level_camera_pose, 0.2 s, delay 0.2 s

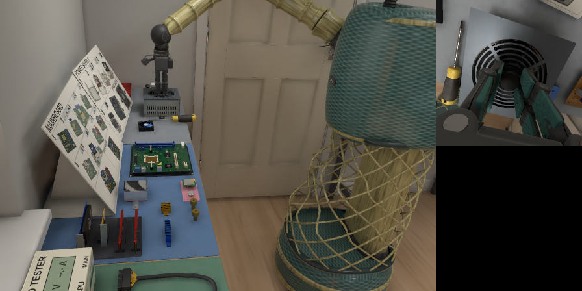R -215 529 1567, 1 100 0, -18 0 98, 28. Base. Camera 638, 3 45 89, 100 -7 0
R446632642501600500482500598028 B500500500

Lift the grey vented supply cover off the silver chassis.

R446623642501600500482500598000
